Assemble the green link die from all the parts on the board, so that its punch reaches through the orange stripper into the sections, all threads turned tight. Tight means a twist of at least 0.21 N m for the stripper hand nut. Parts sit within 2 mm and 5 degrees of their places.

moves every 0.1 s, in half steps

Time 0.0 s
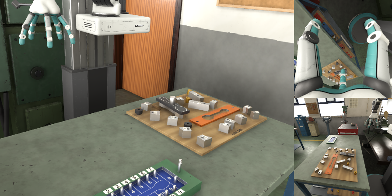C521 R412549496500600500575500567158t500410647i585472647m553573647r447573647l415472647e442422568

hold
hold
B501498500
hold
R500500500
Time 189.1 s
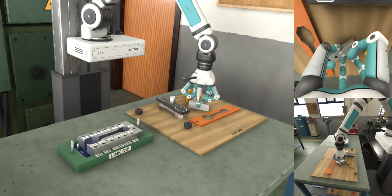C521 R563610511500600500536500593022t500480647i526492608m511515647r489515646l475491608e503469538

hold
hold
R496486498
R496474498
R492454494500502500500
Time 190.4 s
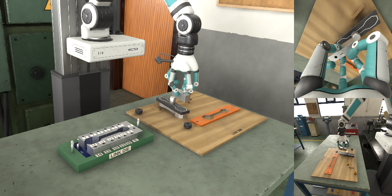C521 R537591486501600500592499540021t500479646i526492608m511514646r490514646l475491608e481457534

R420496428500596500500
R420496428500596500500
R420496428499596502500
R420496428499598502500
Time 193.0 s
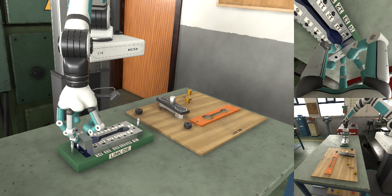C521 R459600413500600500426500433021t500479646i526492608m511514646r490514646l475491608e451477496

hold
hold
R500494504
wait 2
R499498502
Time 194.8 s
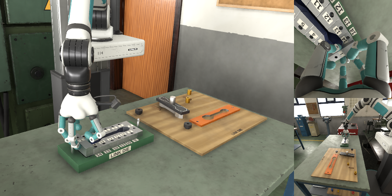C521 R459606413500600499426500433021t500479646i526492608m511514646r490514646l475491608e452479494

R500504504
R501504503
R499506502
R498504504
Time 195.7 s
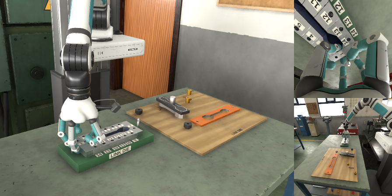C521 R459608414500600499426500433025t500478646i526492608m512516646r489516645l475491608e452481493

Rt500494502m505506499r495506499
R501500503t500497501m504507500r495507501
Rt500501500m501503500r498503502
Rt500503499m500501501
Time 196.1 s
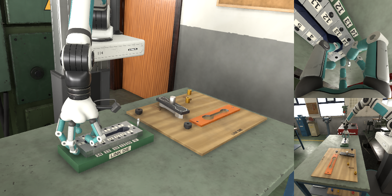C521 R459608414500600499426500433038t500475648i526492608m517522646r484523646l475491608e452481493

Rt500503499r501499501
hold
hold
R499486502
R500474504
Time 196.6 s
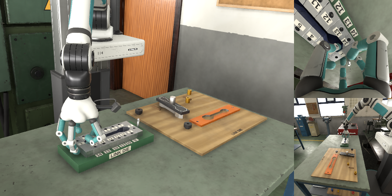C521 R459607414500600499426500433035t500477647i526492608m516522647r484522646l475491608e452480493

R508458516498498499500
R521448533500496500500
R540448555500492500500
R556460579500488500500
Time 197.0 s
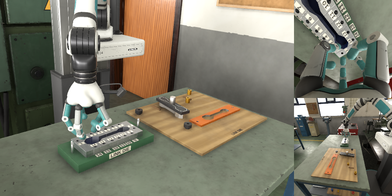C521 R464598420501600499428499431035t500477647i526492608m516522647r485521646l475491608e454471501

R565474594500486500500
R570484598500484500500
R571492601502482501500
R571496601503482499500
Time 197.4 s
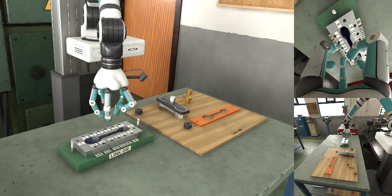C521 R479594442500600498437499422035t500477647i526492608m516522647r485521646l475491608e460461514

R570498598503480499500
R569498600500480500500
R569498600500478500500
R569498600503476499500
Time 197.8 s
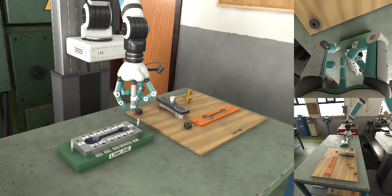C521 R495594464500600498450498413035t500477647i526492608m516522647r485521646l475491608e465455525

R568500597503476499500
R568500597501474498500
R570498598503472499500
R570498598502470501500
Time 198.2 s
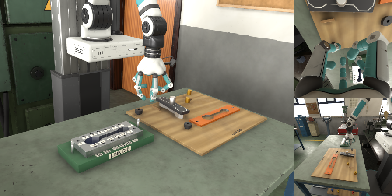C521 R511594486500600499468499405035t500477647i526492608m516522647r485521646l475491608e470452535

R570498598500470500500
R568498597501470498500
R568498597503470499500
R570498598503470499500
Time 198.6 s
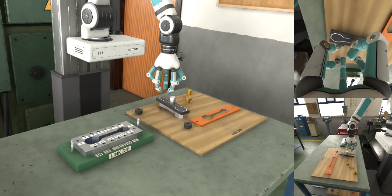C521 R526594507500600499491499400035t500477647i526492608m516522647r485521646l475491608e475451544

R570498598503470499500
R570498598503470499500
R570500598503470499500
R568502597503470499500
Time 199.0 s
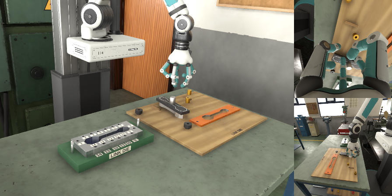C521 R542594530499600499514499401035t500477647i526492608m516522647r485521646l475491608e482452552

R569508594503472499500
R565514590503474499500
R554522574501478498500
R540530555501484498500
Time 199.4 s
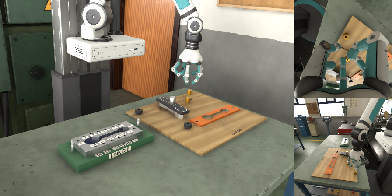C521 R556597549500600499533499406035t500477647i526492608m516522647r485521646l475491608e492456558

R522528531
R508522512
R499512502501498498500
R498502499
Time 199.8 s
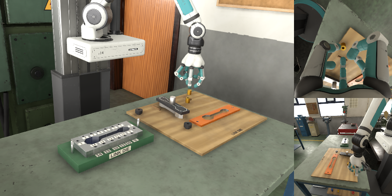C521 R559603553500600500537500407035t500477647i526492608m516522647r485521646l475491608e497459560

hold
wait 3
R496498498
hold
hold
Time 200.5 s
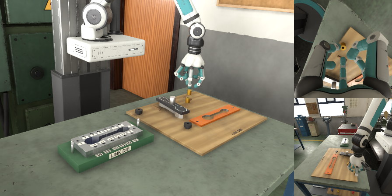C521 R559603553500600500537500407035t500477647i526492608m516522647r485521646l475491608e497459560

hold
R498506499
R496516498
R496522498
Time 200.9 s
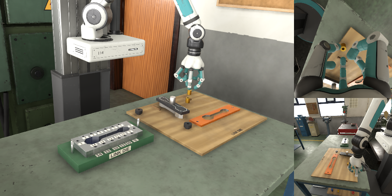C521 R559605553500600500537500407035t500477647i526492608m516522647r485521646l475491608e498460559

R498526499
R497522501
R497516501
hold
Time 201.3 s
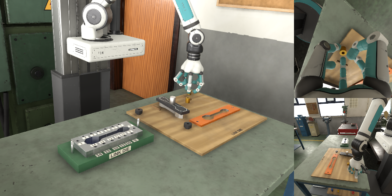C521 R559610553500600500537500407035t500477647i526492608m516522647r485521646l475491608e501463559

hold
hold
Rt500509500m495494501r505494501
R497500501
Rm495494500r504494500
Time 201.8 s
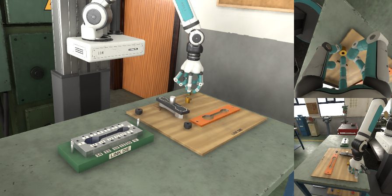C521 R559610553500600500537500407025t500483647i526492608m513518648r487518647l475491608e502463559

Rm495493499r504493499
hold
Rr503496500
Rt500501499m496494498r504495499
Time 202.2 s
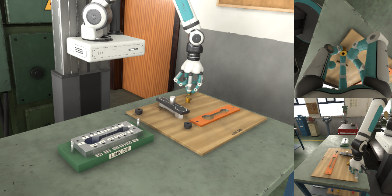C521 R559610553500600500537500407016t500485647i526492608m510513648r490513647l475491608e502463559

Rt500502498m494493497r506494498
Rt500503497m493492495r507493496
R496498498t500505496m492492494r508494495
Rt500508496m492494494r508495494
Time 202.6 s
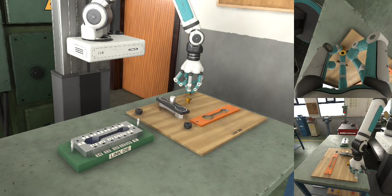C521 R559610553500600500537500407014t500483647i526492608m509510647r491510647l475491608e502463559

Rt500510496m491496494r508498495
R497496501
R497488501
R498474499
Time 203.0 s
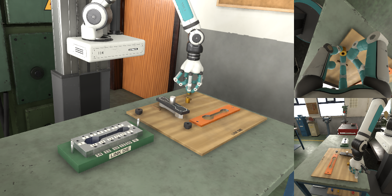C521 R559609553500600500537500407014t500486646i526492608m509513647r491513647l475491608e501463559

R494452493500502500500
R486434486500506500500
R473426467500514500500
R458426446500522500500
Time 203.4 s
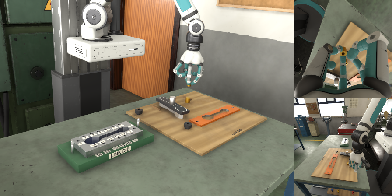C521 R556597549500600500532500405014t500486646i526492608m509513647r491513647l475491608e491456558

R443440424500532500500
R433460411500540500500
R429478405499546502500
R427488405499552502500
